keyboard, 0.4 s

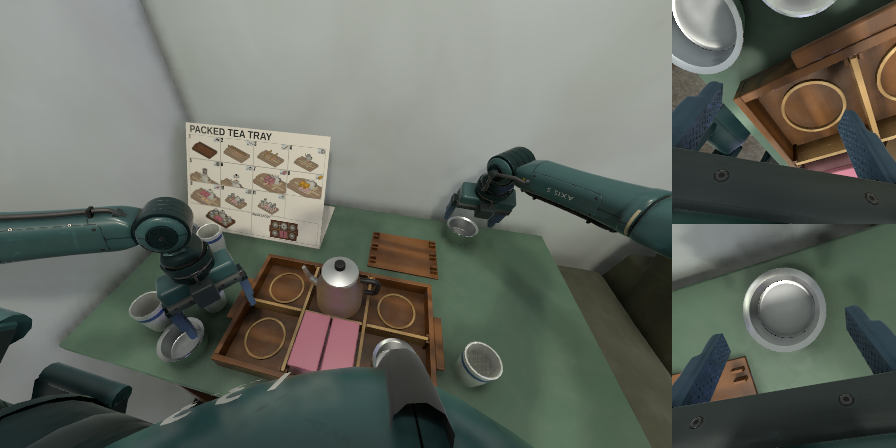R 358 439 486, 10 94 32, 96 0 -29, 99. L -213 436 216, 10 99 -13, 81 -1 59, 99. Base. Camera 527, 0 69 73, 100 0 0

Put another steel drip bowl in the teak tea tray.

L> a74 f1 s16 k2 e6 l1
